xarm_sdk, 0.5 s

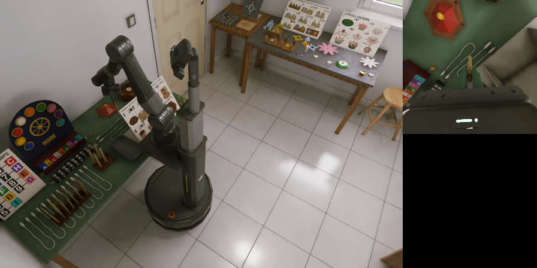R 484 -19 215, 0 1 -100, -66 -75 -1, 10. Base. Camera -686 750 1469, 33 -53 -78, -84 -54 1
arm.set_servo_cartesian([483.5, -19.2, 214.9, -179.4, 0.3, -41.2])
arm.set_gripper_position(81)
base.move(0.0, 0.0, 0.0)

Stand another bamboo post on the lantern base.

arm.set_servo_cartesian([546.8, -153.3, 217.3, -179.7, -0.2, -41.1])
arm.set_gripper_position(0)
base.move(0.1, 0.0, 0.0)
